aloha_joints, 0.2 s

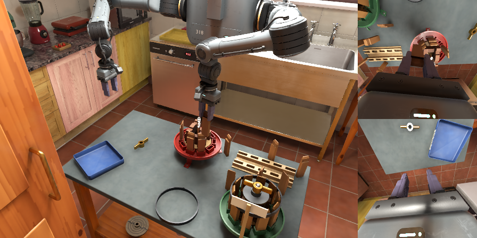R joints 107 82 -123 123 -75 -7 -142, 335 -416 1102, 0 0 -100, 100 2 0, 48. L joints 98 19 -113 128 -70 -7 4, 305 73 1103, 1 0 -100, -22 -98 0, 33. Torso joints 777. Base. Camera 1162 419 1731, -71 -40 -58, -49 87 0
[1.707, 0.331, -1.971, 2.240, -1.215, -0.122, 0.073, 0.35, 1.862, 1.434, -2.140, 2.143, -1.313, -0.115, -2.476, 0.51, 0.777, 0.000, 0.000, 0.000]

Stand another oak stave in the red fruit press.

[1.723, 0.152, -1.917, 2.143, -1.216, -0.047, -0.033, 0.00, 1.856, 1.432, -2.144, 2.139, -1.305, -0.119, -2.479, 0.51, 0.779, 0.000, 0.000, 0.000]
